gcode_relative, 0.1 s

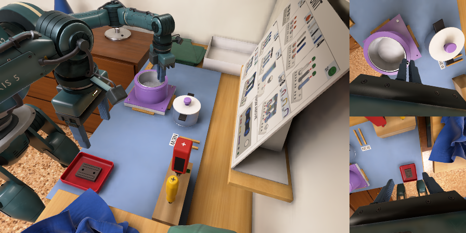R 431 -49 293, 1 0 -100, 2 -100 0, 76. L 445 360 161, -1 0 -100, 74 -67 -1, 8. Base. Camera 663 -300 654, -15 68 -71, 96 28 7

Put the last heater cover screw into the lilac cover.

T2 G91 G1 X6.2 Y-11.5 Z-7.2 A0.0 B-0.2 C2.9 S0.3
